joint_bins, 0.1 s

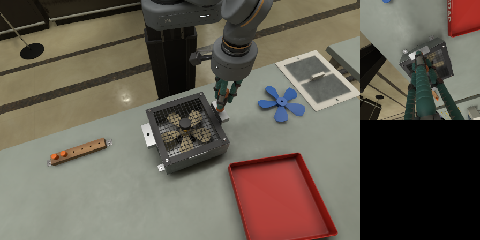R joints -40 40 21 130 -9 33 -125, 459 102 171, 0 -1 -100, 89 46 0, 31. Torso joints 870. Base. Camera 807 -63 687, -50 4 -86, 15 99 -4

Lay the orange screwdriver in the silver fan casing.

128 128 128 128 128 128 128 139 128 128 128 128
